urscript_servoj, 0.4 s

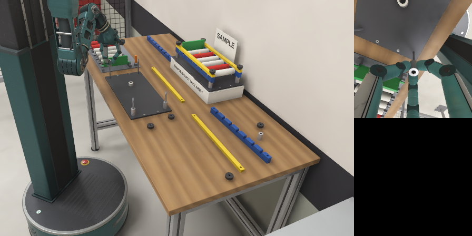R joints -104 -7 134 -35 -102 -134, 78 264 94, 0 0 -100, -73 -68 0, 12, tips 0 -14 152, 14 8 152, -12 7 152. Torso joints 710. Base. Camera 829 -926 756, -26 78 -57, 93 36 7
servoj([-1.8188, -0.1278, 2.3359, -0.6159, -1.7777, -2.3437])
rq_move(235)
set_thumb([0.000, -0.014, 0.152])
set_index([0.014, 0.008, 0.152])
set_middle([-0.012, 0.007, 0.152])
set_torso([0.710])
set_base([0.000, 0.000, 0.0000])

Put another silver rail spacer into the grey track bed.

servoj([-1.8194, -0.1651, 2.2625, -0.6062, -1.6869, -2.2786])
rq_move(255)
set_thumb([0.000, -0.002, 0.146])
set_index([-0.002, -0.001, 0.143])
set_middle([0.004, -0.002, 0.143])
set_base([0.000, 0.000, 0.0005])
